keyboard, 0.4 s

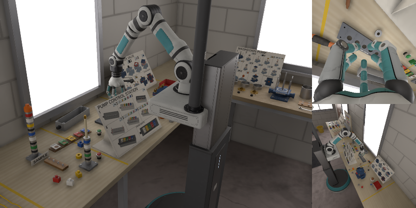R -220 828 1789, 0 100 0, -78 0 -63, 40, tips 0 -28 147, 27 -9 147, 17 23 147, -17 23 147, -27 -9 147. Base. Camera 1744, 2 43 90, 100 -4 0

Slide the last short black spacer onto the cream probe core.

> d45 f15 w84 e4
